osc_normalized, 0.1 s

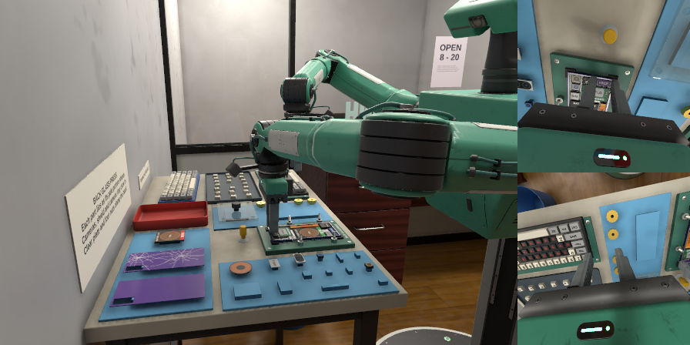R 459 -236 117, 0 0 -100, -2 100 0, 36. L 563 -24 33, 0 0 -100, 2 -100 0, 23. Base. Camera 692 735 377, -12 -95 -27, -99 13 -1

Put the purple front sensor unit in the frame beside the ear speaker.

[0.000, 0.000, 0.000, 0.000, 0.000, 0.000, 0.34, 0.000, 0.000, 0.000, 0.000, 0.000, 0.000, 0.38, 0.000, 0.000, 0.000]
